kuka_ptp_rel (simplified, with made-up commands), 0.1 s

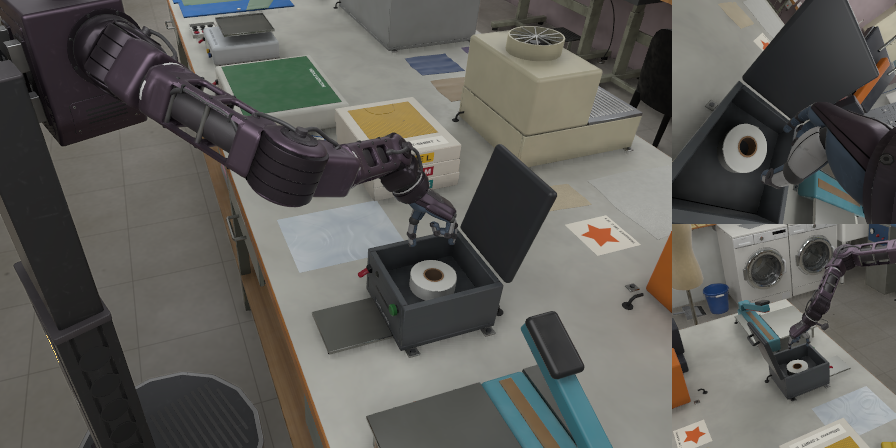R joints 46 76 -69 96 39 -58 67, 456 -458 174, -10 -10 -99, 85 -53 -3, 41, tips 12 3 104, 12 77 105, 5 36 62, -9 34 55, -18 33 50. Torso joints 889. Camera -199 -997 853, 49 62 -61, 78 -62 0

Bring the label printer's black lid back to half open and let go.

PTP_REL {A1 1.81, A2 0.36, A3 1.43, A4 -2.01, A5 2.73, A6 0.07, A7 -3.59}
GRIP(45.3)
SET_thumb({thumb_x -0.1, thumb_y -2.1, thumb_z 0.0})
SET_index({index_x 0.0, index_y 1.8, index_z 0.0})
